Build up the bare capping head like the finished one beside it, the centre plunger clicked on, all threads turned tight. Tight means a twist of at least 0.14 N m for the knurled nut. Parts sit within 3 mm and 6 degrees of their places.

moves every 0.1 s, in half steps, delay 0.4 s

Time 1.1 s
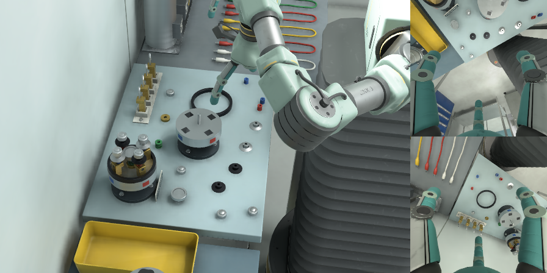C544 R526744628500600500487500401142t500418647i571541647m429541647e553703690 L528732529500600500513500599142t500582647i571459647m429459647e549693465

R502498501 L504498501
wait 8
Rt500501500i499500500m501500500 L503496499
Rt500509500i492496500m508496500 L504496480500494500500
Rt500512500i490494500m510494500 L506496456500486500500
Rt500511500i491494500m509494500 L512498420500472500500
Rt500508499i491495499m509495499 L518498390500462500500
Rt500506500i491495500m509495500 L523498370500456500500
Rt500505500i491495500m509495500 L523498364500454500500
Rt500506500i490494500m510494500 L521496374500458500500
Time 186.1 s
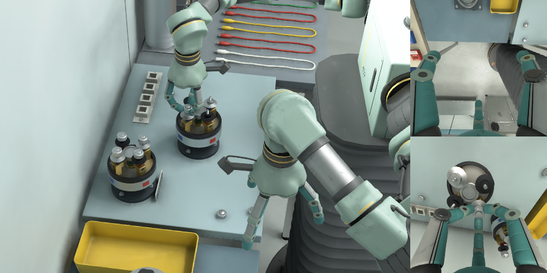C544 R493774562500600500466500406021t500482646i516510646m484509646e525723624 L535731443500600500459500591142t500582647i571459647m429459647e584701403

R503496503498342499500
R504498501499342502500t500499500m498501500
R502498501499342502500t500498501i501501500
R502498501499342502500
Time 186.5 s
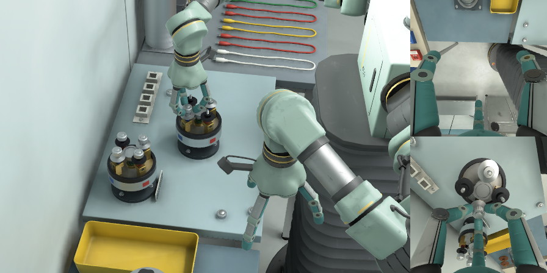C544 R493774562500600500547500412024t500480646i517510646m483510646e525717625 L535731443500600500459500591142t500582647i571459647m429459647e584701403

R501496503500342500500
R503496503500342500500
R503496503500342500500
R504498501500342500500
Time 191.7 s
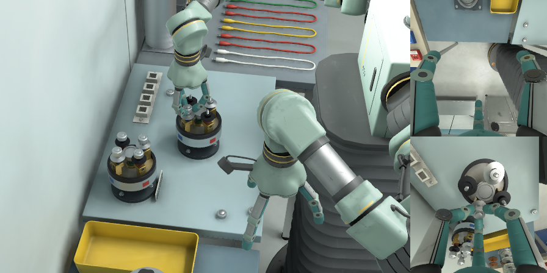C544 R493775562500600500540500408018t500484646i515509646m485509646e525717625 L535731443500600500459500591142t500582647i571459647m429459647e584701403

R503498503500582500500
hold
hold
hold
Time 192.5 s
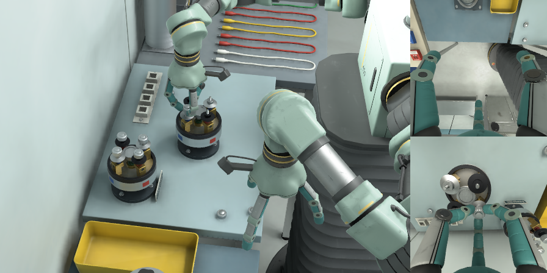C544 R493775562500600500437500423018t500484646i515509646m485508646e526725624 L535731443500600500459500591142t500582647i571459647m429459647e584701403

R501498503500406500500t500498500i502501500m498501500
R501498503499370502500t500497500i503501500m498502500
R501496503499354502500i502501500
R504496501500350500500m499501500
R504496501500350500500t500498500
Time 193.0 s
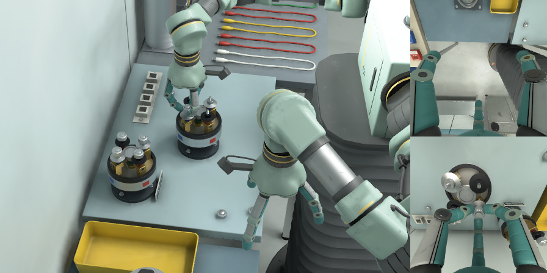C544 R493775562501600500442500419020t500483646i515509646m484509646e525724624 L535731443500600500459500591142t500582647i571459647m429459647e584701403

R504498501500350500500i501501500m499501500e499474496
R501498503498350499500
R501498503498348499500
R501496503500348500500
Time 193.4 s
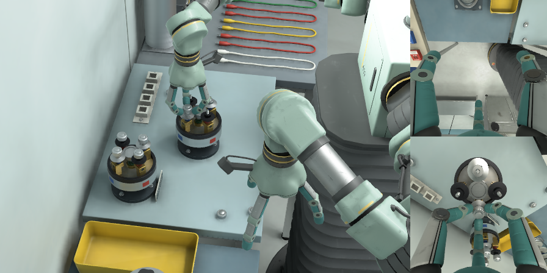C544 R493775562500600500523500403025t500480646i518510646m482510646e525718625 L535731443500600500459500591142t500582647i571459647m429459647e584701403

R503496503500348500500i501500500
R504496501500348500500
R504496501500350500500
R502496501497350501500
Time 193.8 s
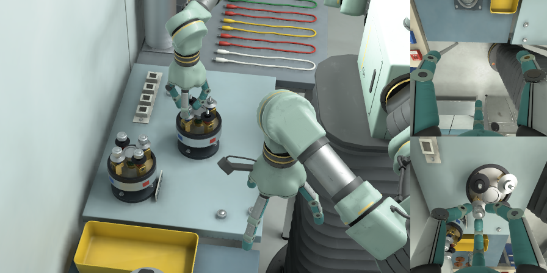C544 R492775562500600500588500452028t500478646i519511646m481511646e525714625 L535731443500600500459500591142t500582647i571459647m429459647e584702403

R501498503498350499500
R501498503498348499500
R503498503500348500500
R503496503499348502500
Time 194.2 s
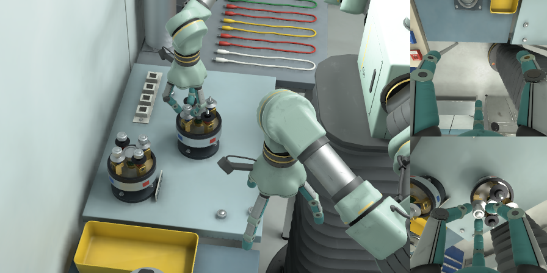C544 R493774562500600501594499534028t500478646i519511646m481511646e525708624 L535731443500600500459500591142t500582647i571459647m429459647e584702403

R503496503499348502500
R503496503500350500500
R502498501500350500500
R502498501500350500500
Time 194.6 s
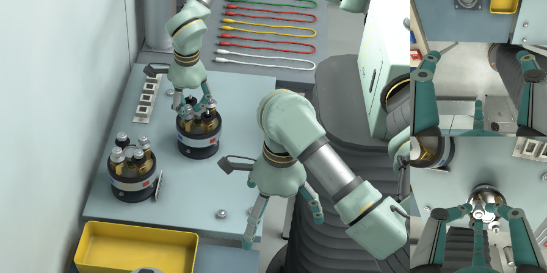C544 R493774562500600500538500593028t500478646i520511646m481511646e526704624 L535731443500600500459500591142t500582647i571459647m429459647e584702403

R502498501498348499500
R501496503498348499500
R503498503500348500500
R503496503500356500500
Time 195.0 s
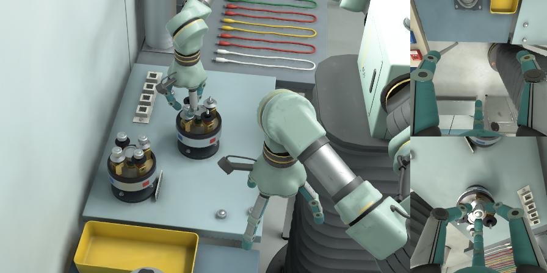C544 R493774562500600500456500590028t500478646i520511646m481511646e526700623 L535731443500600500459500591142t500582647i571459647m429459647e584702403

R504496501500396500500
R504496501500442500500
R502498501
hold
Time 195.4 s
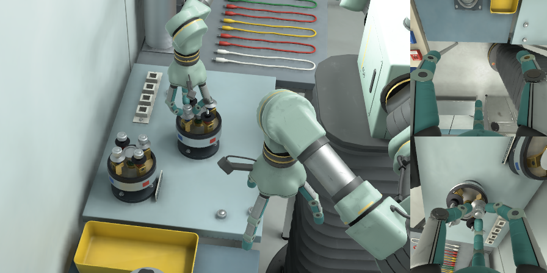C544 R493774562500600500404500527028t500478646i520511646m481511646e526698622 L535731443500600500459500591142t500582647i571459647m429459647e584702403

hold
hold
Rt500504500i496498500m503498500
hold
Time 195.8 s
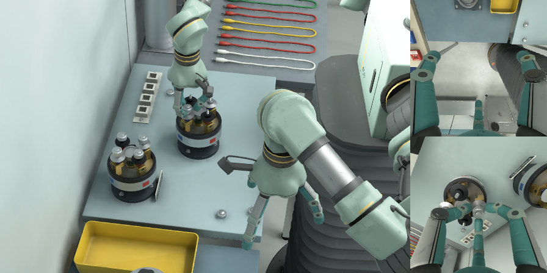C544 R493774562500600500400500492028t500478646i520511646m481511646e527696621 L535731443500600500459500591142t500582647i571459647m429459647e584702403

R503498503500504500500t500504500
R503498503500514500500t500504500i496498500m503498500
R503498503500552500500t500499500i496498500m499500500
R501498503500596500500t500502499i497498499m503498499
R501498503500630500500t500507496i491495495m509495495e496522505
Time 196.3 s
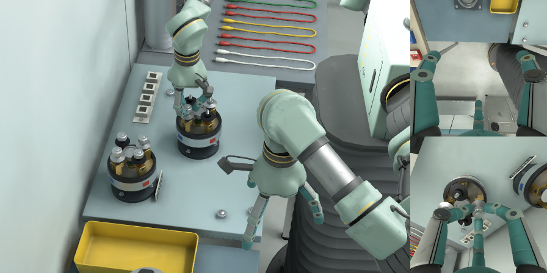C544 R493774562500600500400500492023t500481646i517510646m483510646e527696621 L535731443500600500459500591142t500582647i571459647m429459647e584702403

R501498503500646500500t500512495i488493493m514492493
R503498503500650500500t500510496i489495494m511493494
R503496503500652500500t500510496i488495494m512492494
R503496503500652500500t500511495i486494492m513490493
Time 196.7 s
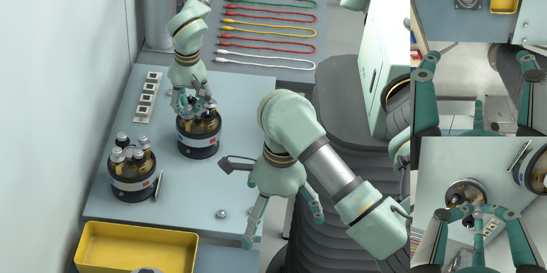C544 R493774562500600500403500523021t500481647i515508647m483510646e527697622 L535731443500600500459500591142t500582647i571459647m429459647e584702403

R503496503500652500500t500512494i485493491m513490492
R504498501502652501500
R504496501502652501500i486493492
R504496501502650501500
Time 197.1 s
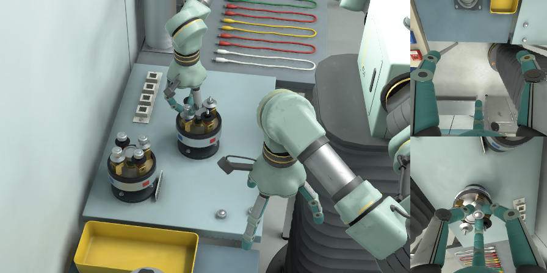C544 R493774562501600500451500587018t500483646i515508646m485510646e526700623 L535731443500600500459500591142t500582647i571459647m429459647e584701403

R502496501500650500500
R501498503500650500500
R503496503500652500500
R503496503502652501500e497532501
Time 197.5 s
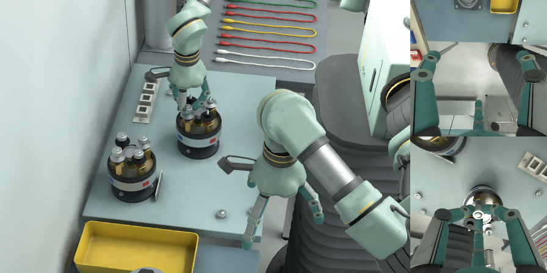C544 R493775562501600500533500594018t500483646i514508646m485509646e526703624 L535731443500600500459500591142t500582647i571459647m429459647e584701403

R504496501502652501500
R502496501502652501500
R502498501500652500500
R504498501500652500500i486494492m513489492
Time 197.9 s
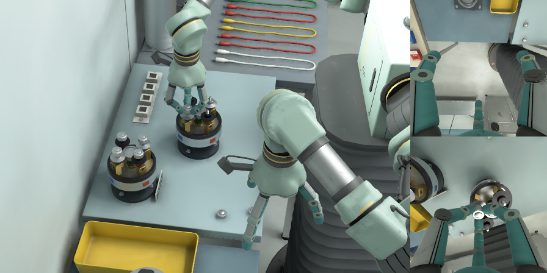C544 R493775563501600500592500539018t500483646i514508646m485509646e526707624 L535731443500600500459500591142t500582647i571459647m429459647e584701403

R503498503500652500500
R503498503500650500500
R501496503500650500500
R502498501500650500500
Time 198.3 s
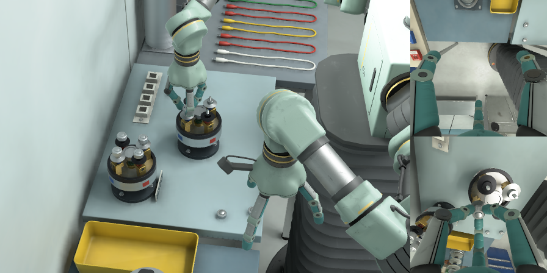C544 R493775562500600500590500457018t500483646i514508646m485509646e525712625 L535731443500600500459500591142t500582647i571459647m429459647e584701403

R502498501500652500500
R504498501500652500500
R503496503500644500500
R503498503500604500500
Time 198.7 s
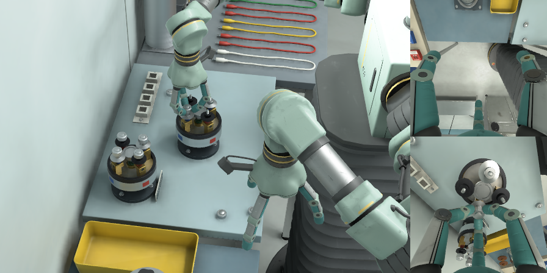C544 R493775563500600500528500404018t500483646i514508646m484508646e525717625 L535731443500600500459500591142t500582647i571459647m429459647e584701403

R501496503500560500500
hold
hold
R502498501500500500500
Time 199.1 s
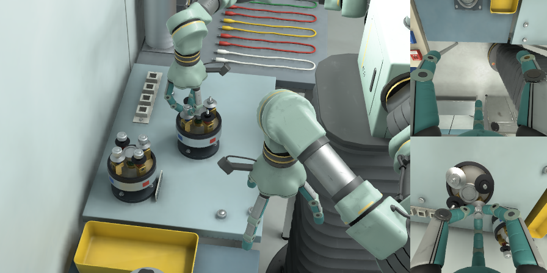C544 R493775562500600500449500414018t500483646i514508645m484508646e525722625 L535731443500600500459500591142t500582647i571459647m429459647e584701403

hold
Rt500506498i493496497m507495497
R503496503500498500500t500499500i500500501m501500500
R503496503500472500500t500498500i501501500m499501500
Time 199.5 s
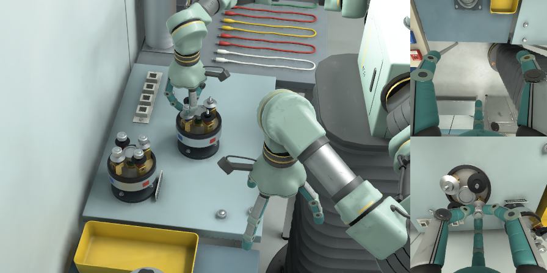C544 R493775562500600500435500424018t500483646i514508645m484508646e526724625 L535731443500600500459500591142t500582647i571459647m429459647e584701403

R503498503500428500500t500498500i502501500m498501500
R501498503500384500500t500498499i502501499e498478499
R502498501500360500500
R504498501500350500500
R504496501500348500500
R503496503498348499500
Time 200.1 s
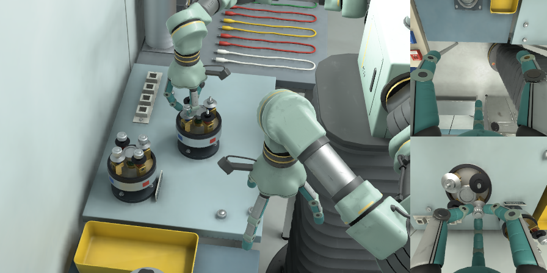C544 R493775562500600500445500416022t500481646i515510646m483509646e525723625 L535731443500600500459500591142t500582647i571459647m429459647e584701403

R501496503498348499500
R501496503498348499500t500500501i501500501
R502498501499348502500
R504498501499348502500t500499501m499501500
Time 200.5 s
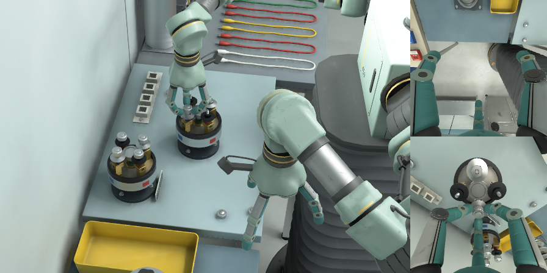C544 R493775562500600500522500402025t500479645i517510646m482510646e525718625 L535731443500600500459500591142t500582647i571459647m429459647e584702403

R504498501499348502500i501501500
R503496503500348500500t500499500i501501500
R501496503500348500500t500499500m499501500
R501496503500348500500
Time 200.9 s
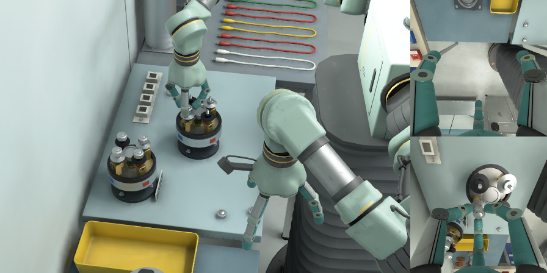C544 R493775562501600500587500451025t500479646i518510646m482510646e525712625 L535731443500600500459500591142t500582647i571459647m429459647e584702403

R502496501500348500500i501500500
R504498501500348500500
R504498501500348500500
R503498503498348499500
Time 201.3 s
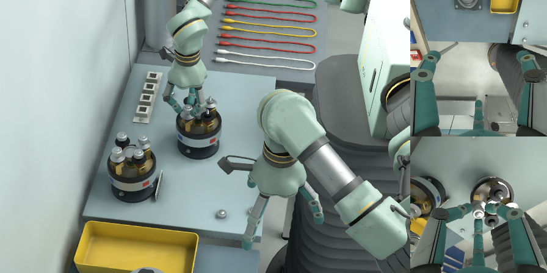C544 R493775562500600500594500533028t500478646i519511646m481511646e526707624 L535731443500600500459500591142t500582647i571459647m429459647e584702403

R503496503498348499500
R501496503498348499500
R501496503500348500500
R502498501500348500500
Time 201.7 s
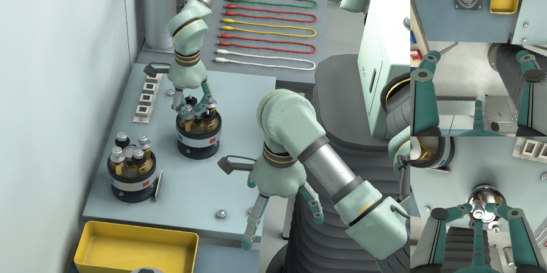C544 R493775562500600500538500593029t500478646i519511646m480511646e526703623 L535731443500600500459500591142t500582647i571459647m429459647e584702403

R502496501499348502500
R504498501500348500500
R503496503500346500500
R503498503500372500500
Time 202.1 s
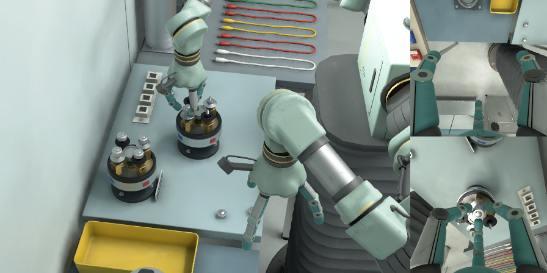C544 R493774562501600500456500590029t500478646i520511646m480511646e526700623 L535731443500600500459500591142t500582647i571459647m429459647e584702403

R501498503500418500500
hold
R501498503500488500500
hold
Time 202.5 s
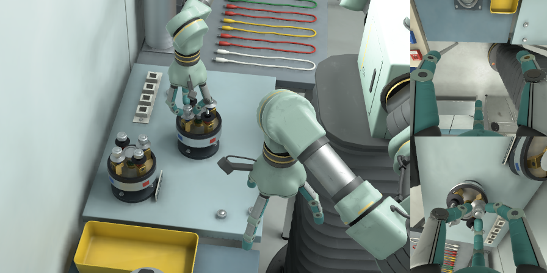C544 R493774562500600500407500536029t500478646i520511646m480511646e527697622 L535731443500600500459500591142t500582647i571459647m429459647e584702403

hold
hold
Rt500504500i496498500m503499500
R504498501500502500500t500505500m504498500
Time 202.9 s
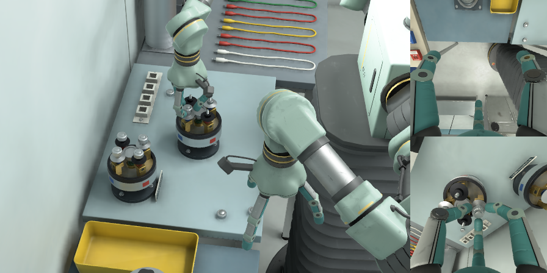C544 R493774562500600500400500490029t500478646i520511646m480511646e527696621 L535731443500600500459500591142t500582647i571459647m429459647e584702403

R504498501500506500500i496498500
R504498501500516500500i496498500m504498500
R504498501500552500500t500499500i499500500m504498500
R503498503500596500500t500503499i497498498m503498499e496522505
R503498503500630500500t500508496i491495495m508495495
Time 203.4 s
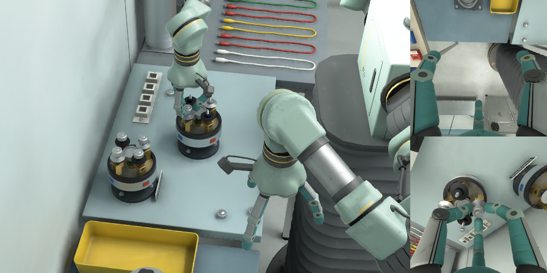C544 R493774562500600500401500490024t500480647i517510647m482510646e527696621 L535731443500600500459500591142t500582647i571459647m429459647e584702403

R503498503500646500500t500511496i488493494m510493494
R502496501499650502500t500510496
R504496501499652502500t500510495i487493493m510492494
R504496501499652502500t500511495i485493492m511491493
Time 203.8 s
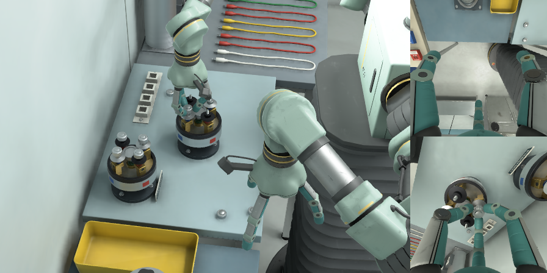C544 R493774562500600501401500513021t500481647i516509647m485509647e526697622 L535731443500600500459500591142t500582647i571459647m429459647e584702403

R504496501500652500500t500513494i484492491m513490492
R501496503500650500500
R501496503500650500500t500512494
R501496503500650500500
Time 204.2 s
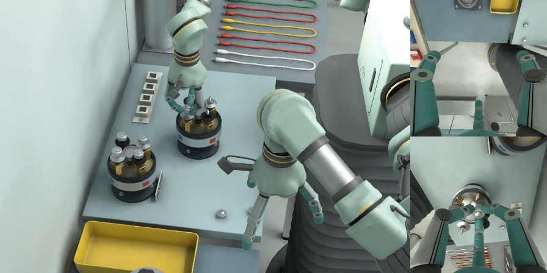C544 R493774562500600500441500581018t500483646i515508646m486509646e526700623 L535731443500600500459500591142t500582647i571459647m429459647e584701403

R504496501500652500500
R504496501500652500500
R504496501500652500500
R503498503500652500500
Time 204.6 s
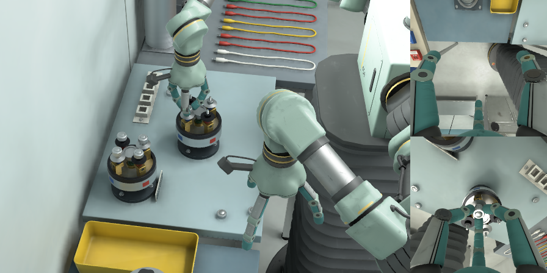C544 R493775562500600500521500598018t500483646i515509646m486509646e526703624 L535731443500600500459500591142t500582647i571459647m429459647e584701403

R503496503500652500500
R503496503500652500500
R504496501500650500500
R504496501500650500500
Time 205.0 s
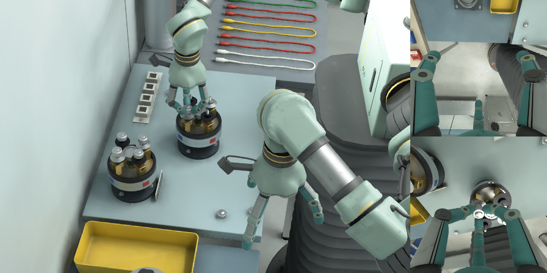C544 R493775562500600500587500550018t500483646i515509646m486509646e526707625 L535731443500600500459500591142t500582647i571459647m429459647e584701403

R504498501501652498500
R504498501501652498500m513489492
R502498501500652500500e498540493
R502496501500650500500
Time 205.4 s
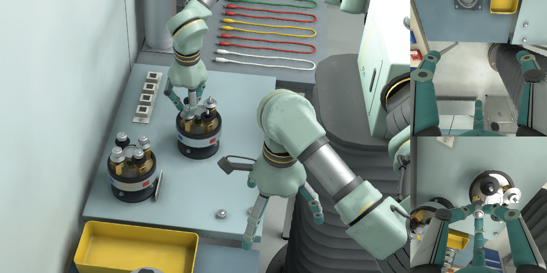C544 R493775562500600500595500468018t500483646i515509646m486509646e526711625 L535731443500600500459500591142t500582647i571459647m429459647e584701403

R501496503500652500500
R503496503500652500500
R503496503500644500500
R504498501500604500500
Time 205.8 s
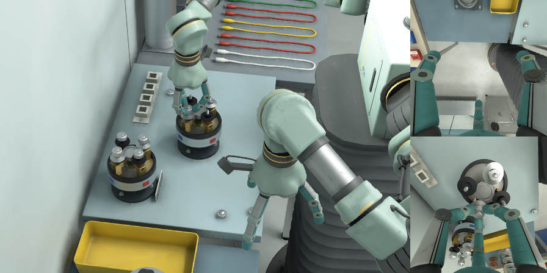C544 R493775562500600500549500413018t500483646i515509646m486509646e525716625 L535731443500600500459500591142t500582647i571459647m429459647e584701403

R504496501500558500500
Rt500508496i491494495m509492494
hold
hold
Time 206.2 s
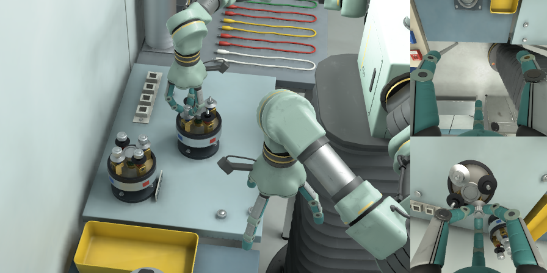C544 R493775562500600500458500409018t500483646i514509646m485508646e525722625 L535731443500600500459500591142t500582647i571459647m429459647e584701403

Rt500509496m509493495
Rt500505498i495497498m504496498
Rt500501500i499500500m500500501
R501496503500474500500t500498500i501501500m499501500
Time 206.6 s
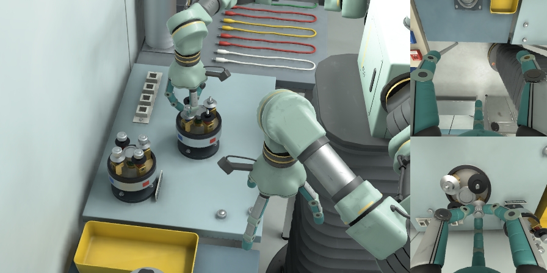C544 R493775562500600500436500423018t500482646i515508646m485508646e525724625 L535731443500600500459500591142t500582647i571459647m429459647e584701403

R501498503500432500500t500497500i502501500m498501500
R501498503500390500500i502501499m498501499
R501498503500366500500
R501498503500358500500
R501498503500356500500i501500500
R501498503498356499500t500499500i502501501m499501501
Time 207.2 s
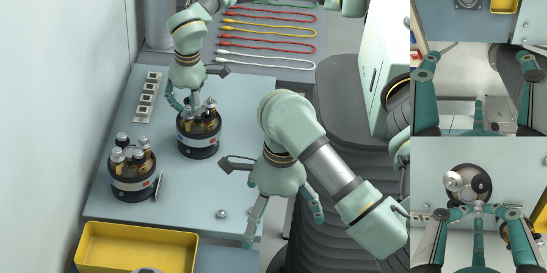C544 R493775562500600500453500412023t500480646i517510646m483509646e525723625 L535731443500600500459500591142t500582647i571459647m429459647e584701403

R503498503498356499500
R503498503498356499500m499501501
R504498501499354502500
R502498501499354502500
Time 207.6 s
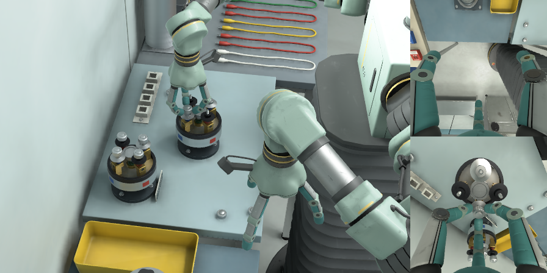C544 R493775562500600500529500404025t500479646i518510646m482510646e525717625 L535731443500600500459500591142t500582647i571459647m429459647e584701403

R502496501500354500500e499478491
R502498501500356500500
R503498503500356500500
R503498503500356500500
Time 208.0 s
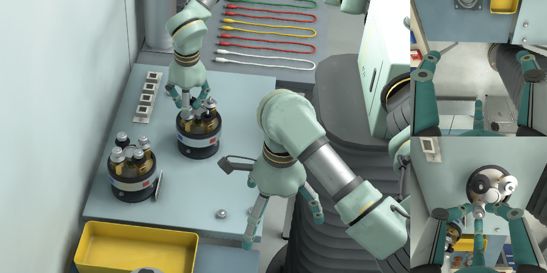C544 R493775563500600500589500454028t500478647i519511646m481511647e525712625 L535731443500600500459500591142t500582647i571459647m429459647e584701403

R503498503500354500500
R502496501498354499500
R502498501498354499500
R501496503498356499500
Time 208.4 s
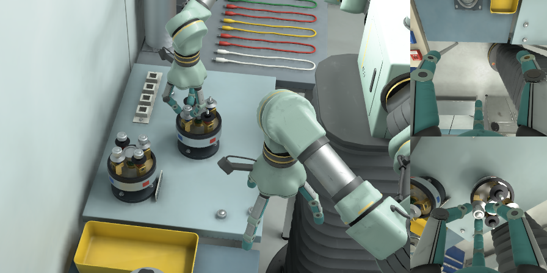C544 R493775562500600500595500532028t500478647i519511646m481511647e525708624 L535731443500600500459500591142t500582647i571459647m429459647e584701403

R503498503499356502500
R503498503499356502500
R503498503500354500500
R502498501500354500500
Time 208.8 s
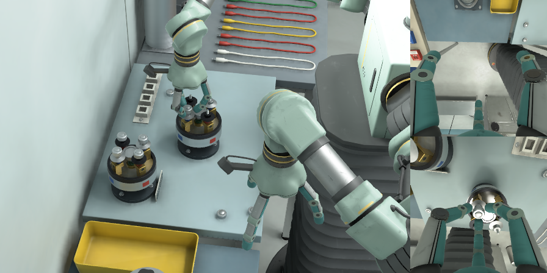C544 R493775562500600500542500591028t500478647i519511646m481511647e526704624 L535731443500600500459500591142t500582647i571459647m429459647e584701403

R502498501500354500500
R502496501498380499500
R503498503500422500500
hold
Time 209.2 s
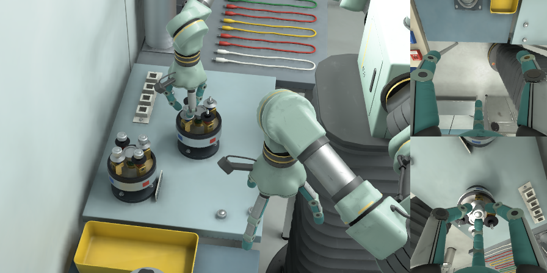C544 R493775563500600500463500593028t500478647i519511646m481511647e526701623 L535731443500600500459500591142t500582647i571459647m429459647e584701403

hold
hold
hold
Rt500504500i497498500m504498500
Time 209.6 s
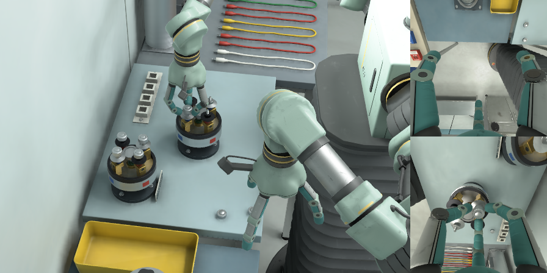C544 R493775562500600500416500554028t500478647i519511646m481511647e526698622 L535731443500600500459500591142t500582647i571459647m429459647e584701403

Rt500505500i496498500m505497500
R502496501500504500500t500505500i496498500
R502496501500516500500t500505500i496498500m505497500
R502496501500556500500t500504498i494497497m506496497
R501498503500600500500t500513493i484490490m517490489
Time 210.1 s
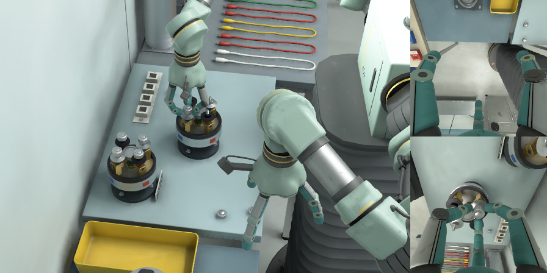C544 R493775563500600500415500552025t500480647i518510647m482510647e526698622 L535731443500600500459500591142t500582647i571459647m429459647e584701403

R503498503500636500500t500521488i474485482m526484481
R504498501500652500500t500523487i472485480m527483479e496530505
R504496501499656502500m526483480
R502496501499656502500
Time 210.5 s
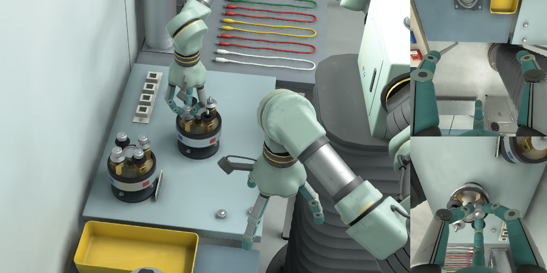C544 R493775562500600501424500564019t500482647i516509647m485509647e526698622 L535731443500600500459500591142t500582647i571459647m429459647e584701403

R501496503499656502500i472487481
R501496503500658500500m525483481
R503496503500658500500
R504496501500658500500
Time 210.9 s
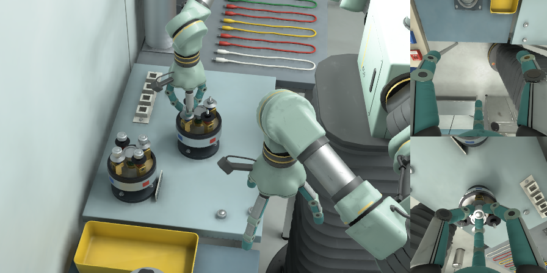C544 R493775562500600500495500600017t500484646i516507646m487509646e526702623 L535731443500600500459500591142t500582647i571459647m429459647e584701403

R504496501500658500500
R504496501500658500500
R503496503500658500500
R503496503500658500500
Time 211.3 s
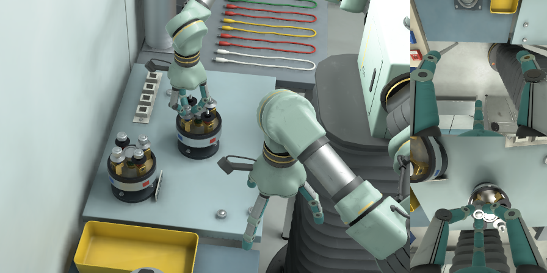C544 R493775562500600500573500568017t500484646i515508646m487508646e526706624 L535731443500600500459500591142t500582647i571459647m429459647e584701403

R502496501500658500500
R502498501500658500500
R502498501500656500500
R504498501500656500500
